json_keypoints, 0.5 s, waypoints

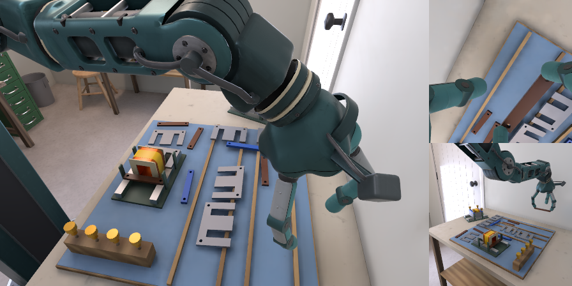R 729 -68 183, 25 1 -97, -97 -5 -25, 75, tips 0 -25 147, 48 28 153, -49 29 152. Base. Camera 665 -288 455, -21 74 -64, 97 25 -3
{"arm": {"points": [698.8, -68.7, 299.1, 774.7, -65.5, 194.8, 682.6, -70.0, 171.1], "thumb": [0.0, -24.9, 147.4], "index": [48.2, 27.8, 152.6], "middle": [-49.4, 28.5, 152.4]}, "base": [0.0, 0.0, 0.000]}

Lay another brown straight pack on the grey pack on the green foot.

{"arm": {"points": [603.5, 29.2, 283.8, 648.5, 62.8, 170.5, 585.3, 15.5, 159.4], "thumb": [0.0, -24.2, 146.6], "index": [15.4, 9.0, 144.5], "middle": [-16.5, 9.6, 145.4]}}
